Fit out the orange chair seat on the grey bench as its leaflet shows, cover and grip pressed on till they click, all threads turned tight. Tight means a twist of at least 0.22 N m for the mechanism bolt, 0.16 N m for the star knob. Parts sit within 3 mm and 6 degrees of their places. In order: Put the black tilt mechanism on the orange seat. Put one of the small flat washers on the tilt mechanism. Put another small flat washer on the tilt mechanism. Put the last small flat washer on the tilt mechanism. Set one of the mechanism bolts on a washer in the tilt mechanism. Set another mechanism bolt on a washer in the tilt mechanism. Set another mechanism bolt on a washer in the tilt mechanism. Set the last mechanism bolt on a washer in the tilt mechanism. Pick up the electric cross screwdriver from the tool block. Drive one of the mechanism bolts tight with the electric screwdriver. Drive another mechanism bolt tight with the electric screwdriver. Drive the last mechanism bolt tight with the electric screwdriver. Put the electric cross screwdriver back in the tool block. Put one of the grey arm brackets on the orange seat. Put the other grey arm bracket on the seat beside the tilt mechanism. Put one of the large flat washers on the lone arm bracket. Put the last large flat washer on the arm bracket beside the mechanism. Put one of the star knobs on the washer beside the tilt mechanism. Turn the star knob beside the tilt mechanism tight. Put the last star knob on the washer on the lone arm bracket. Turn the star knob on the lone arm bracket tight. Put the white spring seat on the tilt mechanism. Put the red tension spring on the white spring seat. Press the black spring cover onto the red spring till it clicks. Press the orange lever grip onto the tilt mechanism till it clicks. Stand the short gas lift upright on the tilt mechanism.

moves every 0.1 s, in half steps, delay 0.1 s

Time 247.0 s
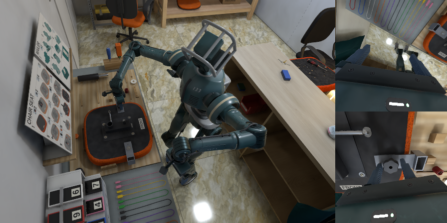C552 R438796490500600501444499583050e463724558 L525727345499600500448500585110e599676362

R500500500500388500500
R500500500500388500500e498496498
R500500500500390500500
R500500500500392500500
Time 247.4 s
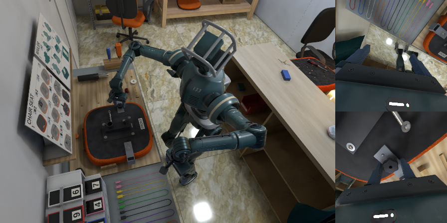C552 R438796490500600501401500514050e463723558 L525727345499600500448500585110e599676362

R500500500500390500500e498494498
R500500500500388500500
R500500500500386500500
R500502502500390500500
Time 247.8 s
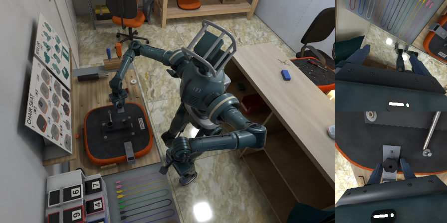C552 R438796490500600501423501436050e463723558 L525727345499600500448500585110e599676362

R500500500500390500500e498496498
R500498500500388500500
R500498500500388502500
R500500500500388500500
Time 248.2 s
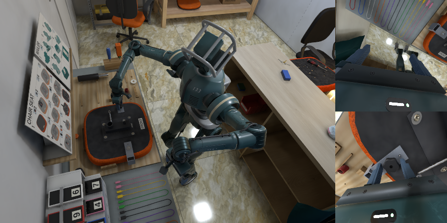C552 R438796490500600501496501400050e463722557 L525727345499600500448500585110e599676362

R500502500500396500500e498494498
R500500500500416500500
R500498500500444500500
R500500500500472500500
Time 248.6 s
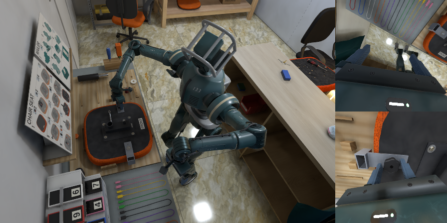C552 R438796490500600501560501420050e463722557 L525727345499600500448500585110e599676362

hold
hold
R500500500500502500460
R500500500500500500460
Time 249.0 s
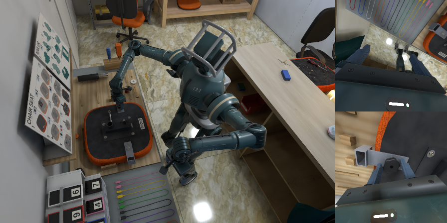C552 R438796490500600501566501425049e463722557 L525727345499600500448500585110e599676362

R500500500500500500460
R500500500500500500463
hold
hold
R500500502500518500500
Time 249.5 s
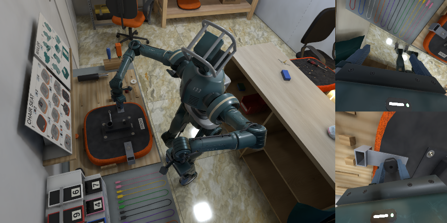C552 R439796490500600501566500425034e463722557 L525727345499600500448500585110e599676362

R500500502500560500500
R500500502500596500500
R498500502500610500500e500500500
R500500502500612500500
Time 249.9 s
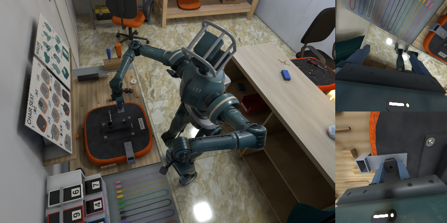C552 R439796490500600501532501405034e463723558 L525727345499600500448500585110e599676362

R500500502500612500500
R500500502500612500500e500500500
R498500502500612500500
R498500502500612500500
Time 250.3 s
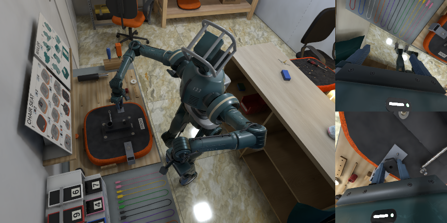C552 R439796490500600501451501413034e463723558 L525727345499600500448500585110e599676362

R498500502500610500500
R498500502500610500500e500498500
R498500502500612500500
R498500502500612500500
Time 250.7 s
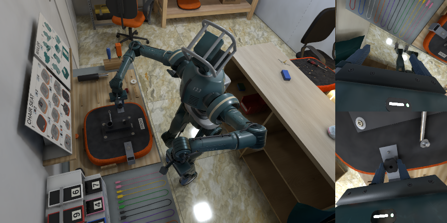C552 R439796490500600501402500478034e463723558 L525727345499600500448500585110e599676362

R498500502500612500500
R498500502500612500500e500500500
R498498502500612500500
R498498502500612500500
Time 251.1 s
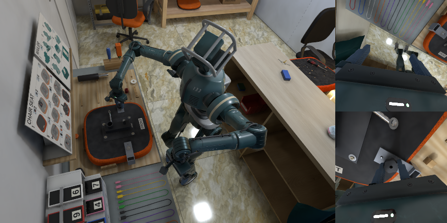C552 R439796490500600501418500558034e463724558 L525727345499600500448500585110e599676362

R498498502500610500500e500500500
R498498502500612500500
R498498502500612500500
R498498502500612500500e500500500
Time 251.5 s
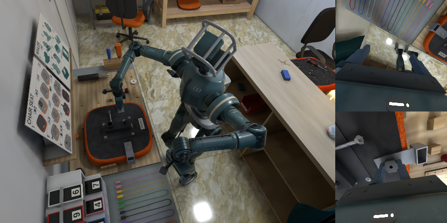C552 R439796490500600501488499599034e463724558 L525727345499600500448500585110e599676362

R498498502500610500500
R498498502500612500500
R498498502500612500500e500500500
R498498502500604500500
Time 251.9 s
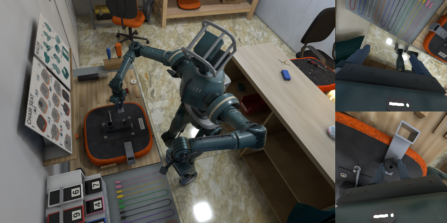C552 R439796490500600501566499575034e464725558 L525727345499600500448500585110e599676362

R498498502500584500500
R498498502500558500500
R498498502500530500500
hold
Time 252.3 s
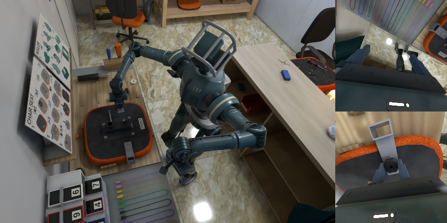C552 R439796490500600501598500522034e464725558 L525727345499600500448500585110e599676362

hold
R498498502500498500516
hold
hold
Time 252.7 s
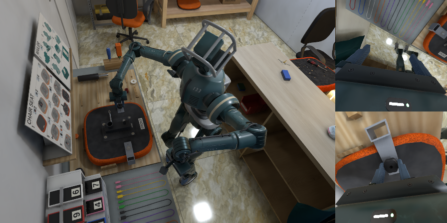C552 R438796490500600501598500518039e464725558 L525727345499600500448500585110e599676362

hold
R500500500500496500500
R500500500500462500500
R500500500500420500500e498494498
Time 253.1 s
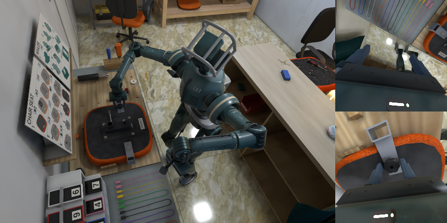C552 R438796490500600501598500520050e464725558 L525727345499600500448500585110e599676362

R500500500500394500500
R500500500500390500500
R502500500500390500500e498494498
R502500500500390500500
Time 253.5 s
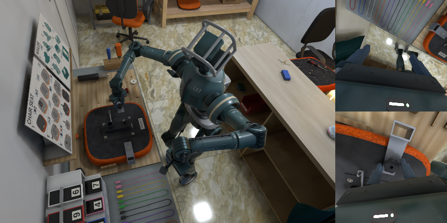C552 R438796490500600501562500579050e464725558 L525727345499600500448500585110e599676362

R500500500500390500500
R500500500500390500500
R500500500500390500500
R500500500500388500500e498494498
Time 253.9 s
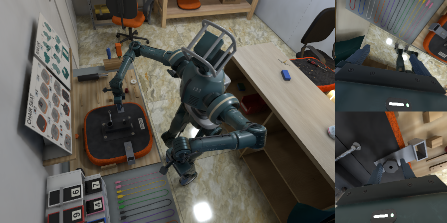C552 R438796490500600500484500599050e464724558 L525727345499600500448500585110e599676362

R500500500500388500500
R500500500500390500500
R500500500500390500500
R498500500500388500500e498494498
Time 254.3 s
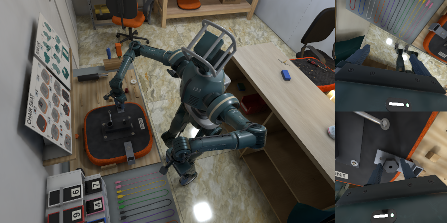C552 R439796490500600500416500554050e463724558 L525727345499600500448500585110e599676362

R500500500500390500500
R500500498500388500500
R502500500500390500500
R500500500500390502500e498494498
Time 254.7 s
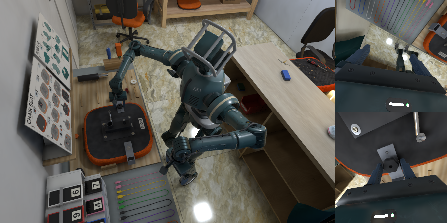C552 R438796490501600501404501473050e463723558 L525727345499600500448500585110e599676362

R500500500500390502500
R500500500500388500500
R500500502500388500500
R500500500500390500500e498496498
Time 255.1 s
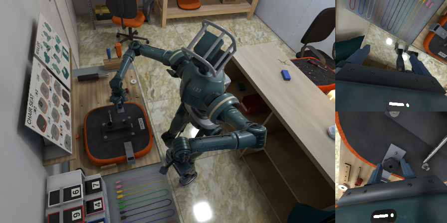C552 R439796490500600501456501410050e463723558 L525727345499600500448500585110e599676362

R500500500500390500500
R500500500500390500500
R500500500500408500500
R500500500500432500500
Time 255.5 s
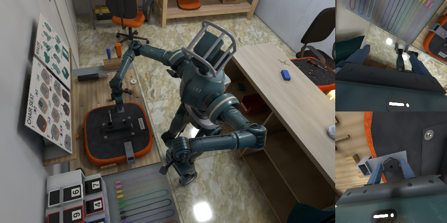C552 R439796490500600501536500407050e463722558 L525727345499600500448500585110e599676362

R500500500500460500500e498494498
R500500500500484500500
hold
R500500500500500500460
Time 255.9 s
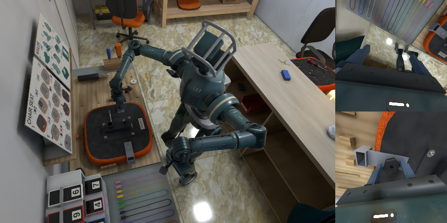C552 R438796490500600501565500424050e463722557 L525727345499600500448500585110e599676362

R500500500500500500460
R500500500500500500460
R500500500500502500461
hold
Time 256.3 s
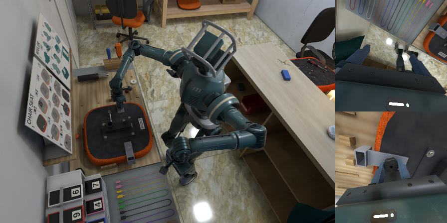C552 R439796490501600501566500425034e463722557 L525727345499600500448500585110e599676362

hold
R498500502500502500500
R498500502500538500500
R498500502500582500500
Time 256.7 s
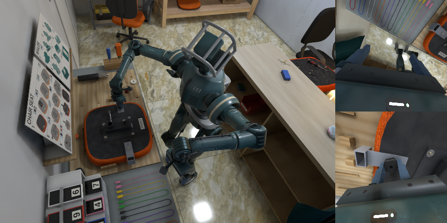C552 R439796490501600501562500422034e463722557 L525727345499600500448500585110e599676362

R498500502500606500500
R498500502500612500500e500498500
R498500502500612500500
R498500502500614500500
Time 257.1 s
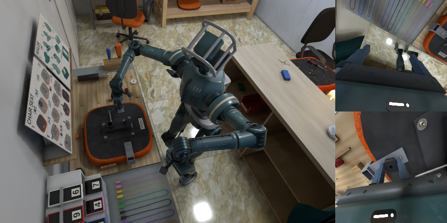C552 R439796490500600500490500401034e463722558 L525727345499600500448500585110e599676362

R498500502500612500500
R498500502500612500500e500500500
R498500502500614500500
R498500502500614500500
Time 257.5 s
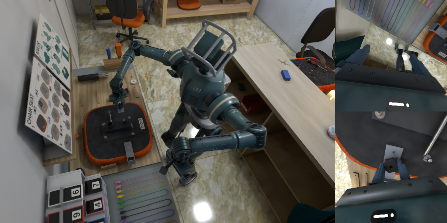C552 R439796490500600500420500441034e463723558 L525727345499600500448500585110e599676362

R498500502500614500500
R498500502500614500500e498496498
R498500502500612500500
R498500502500612500500
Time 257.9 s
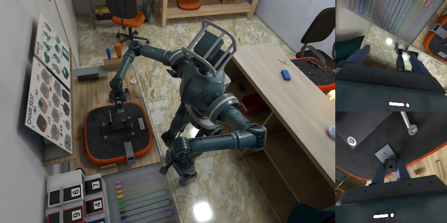C552 R439796490500600501402500520034e463723558 L525727345499600500448500585110e599676362

R498500502500612500500
R498500502500614500500
R498498502500614500500e500500500
R498498502500612500500
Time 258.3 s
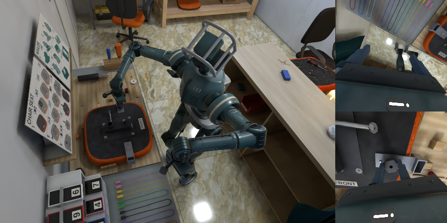C552 R439796490500600501449499586033e463724558 L525727345499600500448500585110e599676362

R498498502500614500500
R498498502500614500500e500498500
R498498502500614500500
R498498502500614500500
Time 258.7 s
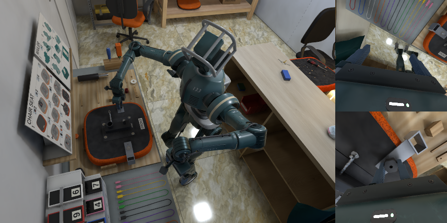C552 R439796490500600501529499596033e463724558 L525727345499600500448500585110e599676362

R498498502500614500500
R498498502500612500500e501496504
R498498502500594500500
R498498502500572500500
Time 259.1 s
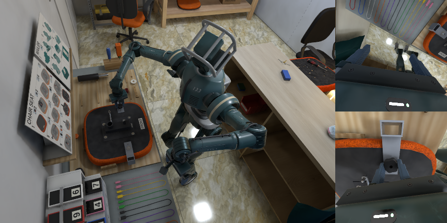C552 R439796490500600501590499544033e463725558 L525727345499600500448500585110e599676362

R498498502500544500500
hold
hold
R498498502500500500516
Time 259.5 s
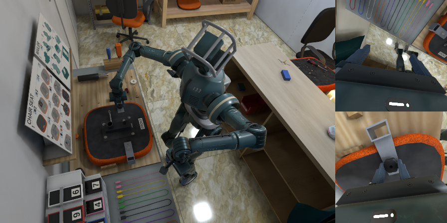C552 R439796490500600501598499520033e463725558 L525727345499600500448500585110e599676362

hold
hold
hold
R500500500500498500500
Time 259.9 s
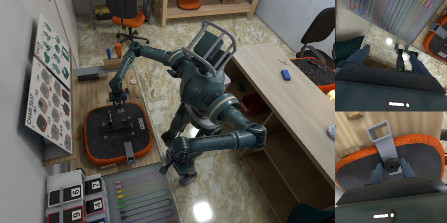C552 R438796490500600501598499520049e463725558 L525727345499600500448500585110e599676362

R500500500500464500500
R500500500500418500500
R502500500500394500500
R502500500500390500500e500496500
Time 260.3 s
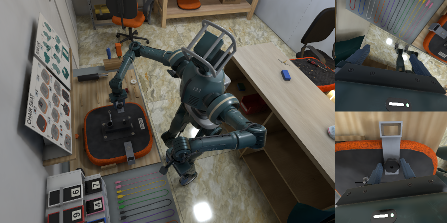C552 R438796490500600501583499556049e463725558 L525727345499600500448500585110e599676362

R500500500500390500500
R498500500500390500500
R500502500500390500500e498496498
R500500500500388500500
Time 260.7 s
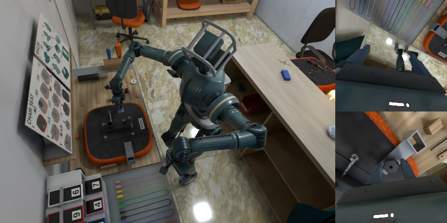C552 R438796490500600501514499599049e464725558 L525727345499600500448500585110e599676362

R500498498500388500500
R500500500500390500500
R500500500500388500500e498494498
R500500500500390500500
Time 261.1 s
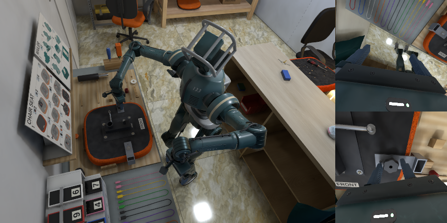C552 R438796490500600501436499577049e463724558 L525727345499600500448500585110e599676362

R500500500500388500500
R500500500500388500500
R500500500500390500500e498494498
R500500500500390500500
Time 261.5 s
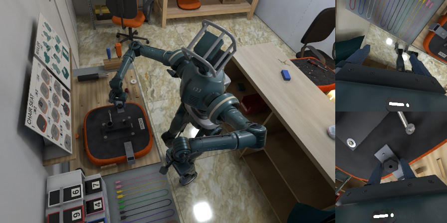C552 R438796490500600500400500504049e463724558 L525727345499600500448500585110e599676362

R500500500500388500500
R500500500500388500500
R500500500500390500500e498494498
R500500500500388500500
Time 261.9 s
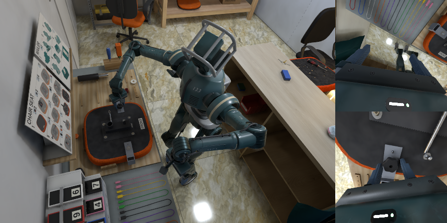C552 R438796490501600500430501428049e463723558 L525727345499600500448500585110e599676362

R500500500500390502500
R500500500500388502500
R500500500500390500500e498496498
R500500500500390500500
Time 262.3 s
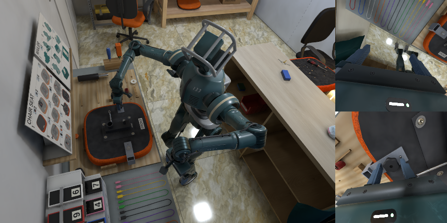C552 R438796490500600500506500400049e463723558 L525727345499600500448500585110e599676362

R500500500500406500500
R500500500500428500500
R500500500500458500500
hold
